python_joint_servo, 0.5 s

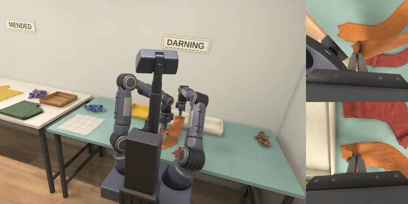R joints -21 51 -2 54 -17 82 100, 592 -63 167, 0 0 -100, -98 -22 0, 4. L joints -46 24 -8 106 -14 63 94, 349 12 167, 0 0 -100, 74 -67 0, 5. Torso joints 456. Base. Camera -789 -181 861, 89 22 -40, 28 -96 8
right.servo_j([-0.368, 0.898, -0.040, 0.948, -0.300, 1.424, 1.752])
right.gripper.move(0.004)
left.servo_j([-0.811, 0.416, -0.139, 1.859, -0.242, 1.105, 1.645])
left.gripper.move(0.005)
torso.move(0.456)
base.move(0.000, 0.000, 0.000)

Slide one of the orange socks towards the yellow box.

right.servo_j([-0.365, 0.903, -0.040, 0.950, -0.300, 1.416, 1.751])
right.gripper.move(0.005)
left.servo_j([-0.808, 0.424, -0.140, 1.862, -0.242, 1.093, 1.644])
